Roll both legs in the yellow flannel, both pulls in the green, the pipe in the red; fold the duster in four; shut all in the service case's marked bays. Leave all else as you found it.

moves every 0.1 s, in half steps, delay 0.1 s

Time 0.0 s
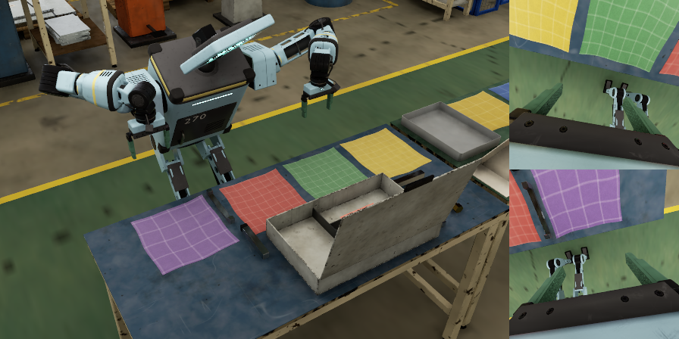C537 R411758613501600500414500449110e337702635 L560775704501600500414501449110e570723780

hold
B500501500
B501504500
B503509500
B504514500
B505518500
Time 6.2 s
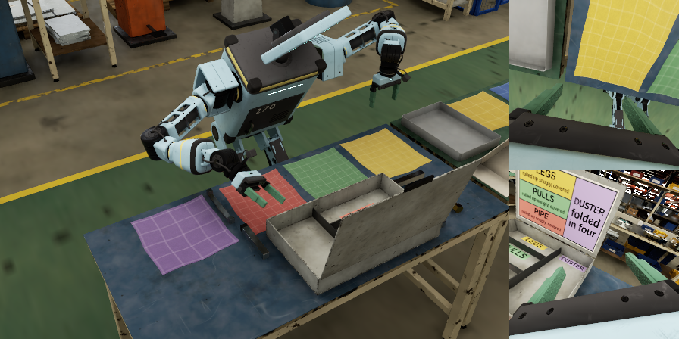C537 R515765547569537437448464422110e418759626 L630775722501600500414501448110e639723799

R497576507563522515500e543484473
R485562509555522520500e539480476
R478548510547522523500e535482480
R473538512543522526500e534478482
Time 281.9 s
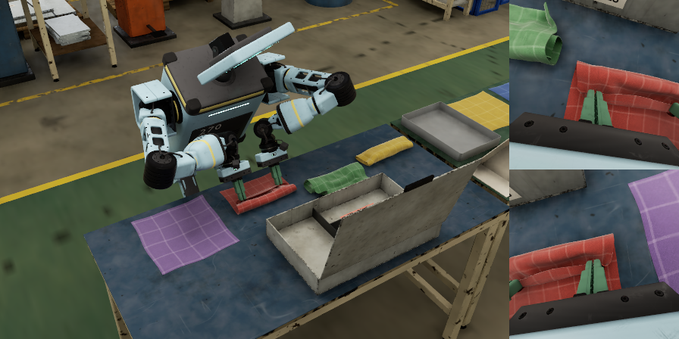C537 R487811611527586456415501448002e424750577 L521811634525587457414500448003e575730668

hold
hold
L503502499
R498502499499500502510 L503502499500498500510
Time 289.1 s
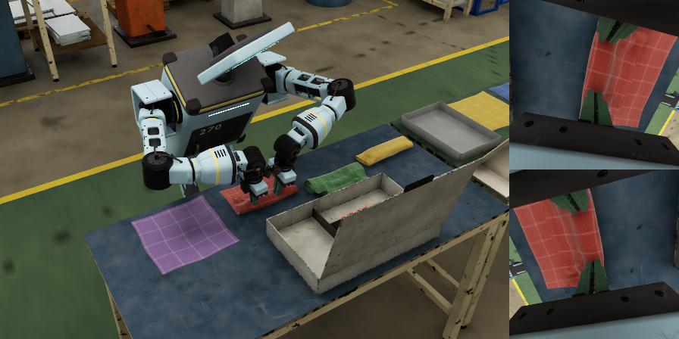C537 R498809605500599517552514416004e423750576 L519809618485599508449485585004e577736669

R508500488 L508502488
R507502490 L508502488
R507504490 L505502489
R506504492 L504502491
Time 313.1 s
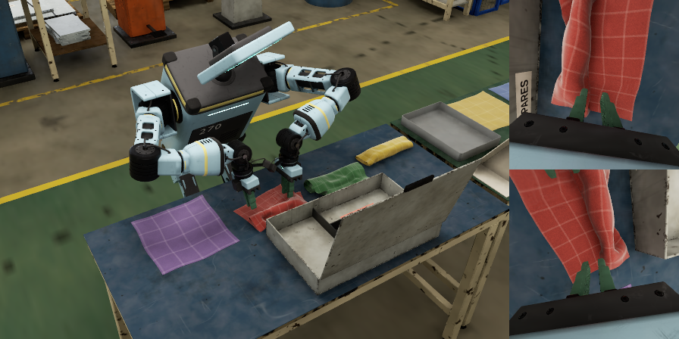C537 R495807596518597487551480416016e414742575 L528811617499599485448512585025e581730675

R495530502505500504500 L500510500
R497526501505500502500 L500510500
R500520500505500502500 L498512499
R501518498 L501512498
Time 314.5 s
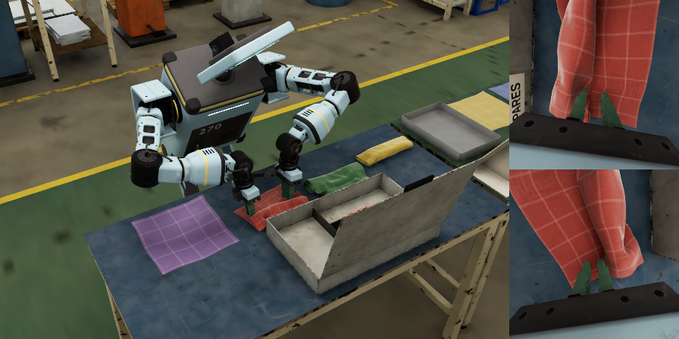C537 R495815595515599493551486415013e415747575 L528815617499599484448513585025e581732674

R499504502500500500517 L499506502500500500506
R498504505502500501500 L498506504
R494506508503500503511 L498506505502500501504
R494506508503500503500 L498506505
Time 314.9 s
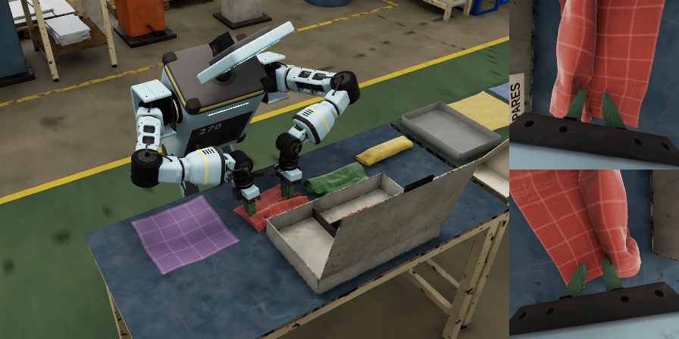C537 R494815596514599494552487415039e415747575 L528814617499599485448512585034e581732674

R494506508505500502510 L498506505504500502505e498494499
R493506510505500502500 L498506505e498494499
R491506509503500503510 L498506505502500501504e500502500
R493504510e498494499 L498506505502500501500
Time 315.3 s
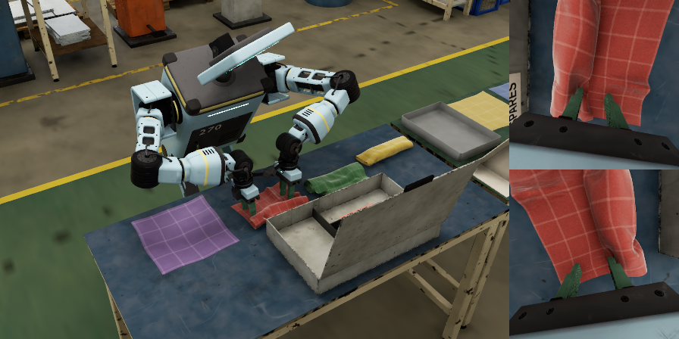C537 R493815598512599497552491415055e414748575 L528814618498599486448510585042e580731674

R493506510502500501508e502494501 L499506506502500501504
R494504508502500501500 L498506505
R494506508502500501506 L498506505502500501503
R495504507
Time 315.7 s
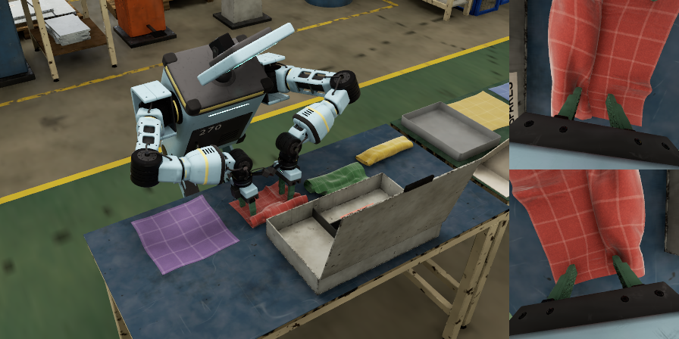C537 R492815600511599498552493415071e414746575 L527814619497599487448509585048e581732674

R495504507 L500506504
R497504503500500500500
hold
R500504500
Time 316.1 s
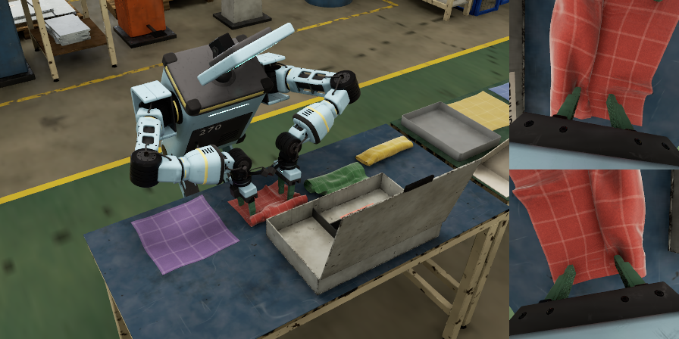C537 R491815601511599499552493415071e414747575 L527814619497599488448509585048e581732674

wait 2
R498504504 L498506504
R498504505 L498506505
R493504510 L495506511
R490504513 L494506515
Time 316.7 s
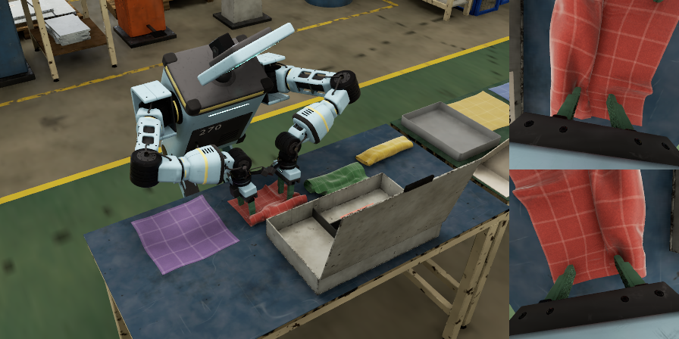C537 R491815602511599499552493415071e414747575 L526814621497599488448509585048e581732675

R488504517 L492506518
R487504518 L489506519
R489504519 L489506519
R490504517 L489506519
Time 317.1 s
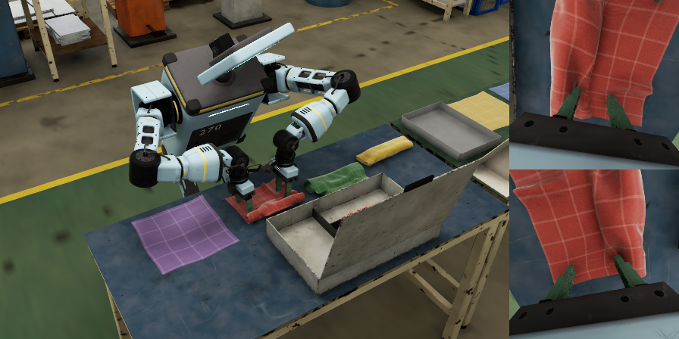C537 R489815605511599499552493415071e413747575 L524814624497599488448509585048e581731675

R489504515 L493506516
R491504511500500500497 L494504513500500500497
R494498508 L496500509
R496492505500500500496 L498494505500500500497
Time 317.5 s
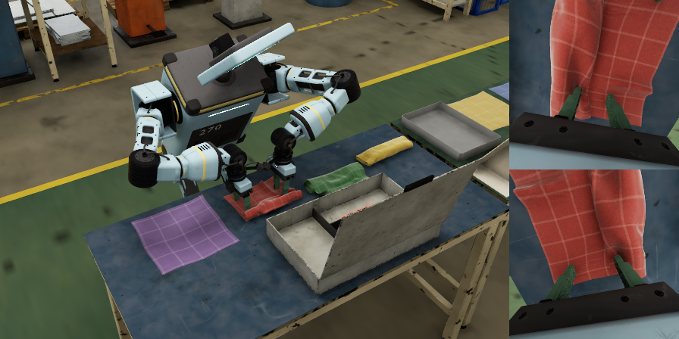C537 R487815608511599499552494415068e413747575 L522814627497599488448508585045e581731675

R498486504 L498488505
R498482504500500500497 L498482505
R496484505500504500500 L498484505500496500500
R496486505500508500496 L498486505500492500500e494486499
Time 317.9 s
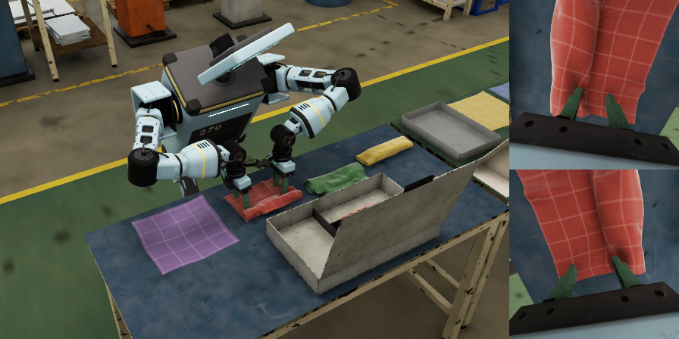C537 R486812609511599499552494415063e412746575 L522812628497599488448509585043e581730676

R496488505500514500500 L496486509502486501500e494484499
R495488507501522503494 L495488511502478501500
R494488508501528503500 L494490513502472501500
R494488508502532501495 L494488513502468501500
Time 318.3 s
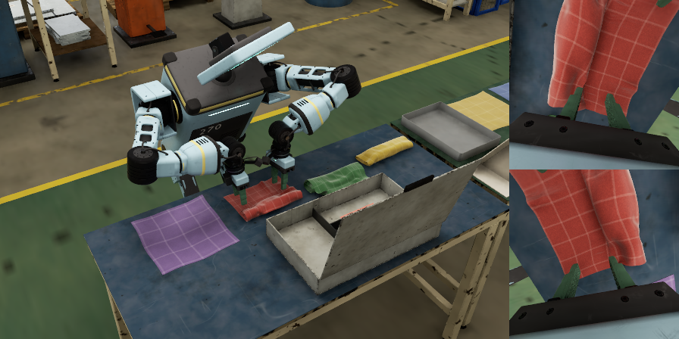C537 R485809611510599498537494407053e413744575 L521809630498599489435507575043e581727677

R494488508504534502500 L494488513502466501500
R492490508503536503496e504490500 L494490515504464502500
R494492508501538503500e506488501 L494492515504462502500e496486500
R493494510502536501500e505490502 L494494515504462502500
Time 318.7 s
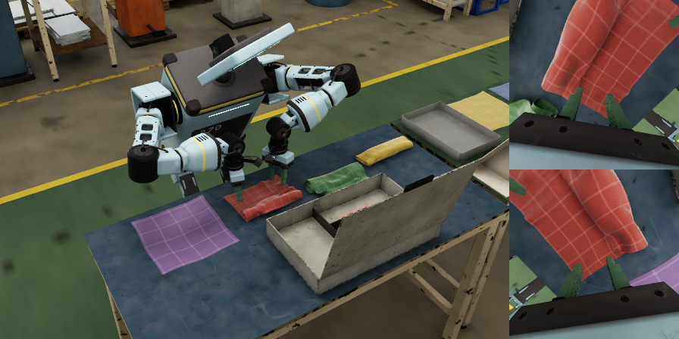C537 R484806612508600497510496401044e413742575 L519806633500600491416505555043e580725677

R493494510504534502500e504494502 L494494513502466501500
R491500509504532502496 L494500515502468501500
R493500510502532501500 L494500513502470501500
R493500510501530503500 L494500513504470502500
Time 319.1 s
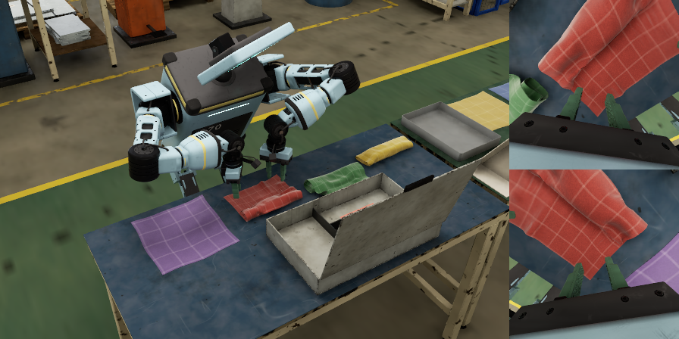C537 R482806614506600497485498401040e414741575 L518806636501600492405504532043e579723676

R493502510503530503500 L494502515504468502500
R492502512504532502500 L494504515502468501497
R491502511502534501500 L494502513502466501500
R490502513501536503497 L494502515501464503500
